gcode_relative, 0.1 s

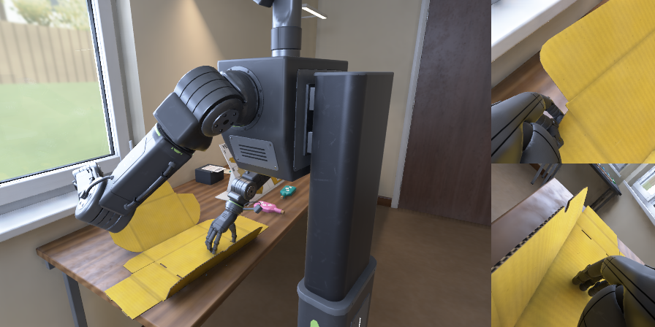R 292 -26 14, 6 1 -100, 8 100 1, 77, tips 13 -4 104, 17 85 105, 3 86 105, -11 86 102, -23 84 88. L 551 179 97, -44 -27 -86, -89 23 39, 31, tips 12 -9 91, 13 -69 91, 5 -36 62, -8 -33 56, -18 -33 50. Base. Camera -310 551 552, 63 -72 -29, -76 -65 -1

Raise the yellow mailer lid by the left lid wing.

T1 G91 G1 X0.0 Y0.0 Z0.0 A0.0 B0.0 C0.0 S76.6
T2 G91 G1 X0.0 Y0.0 Z0.0 A0.0 B0.0 C0.0 S16.0
T2 M100 (index) -0.8 -1.4 0.7
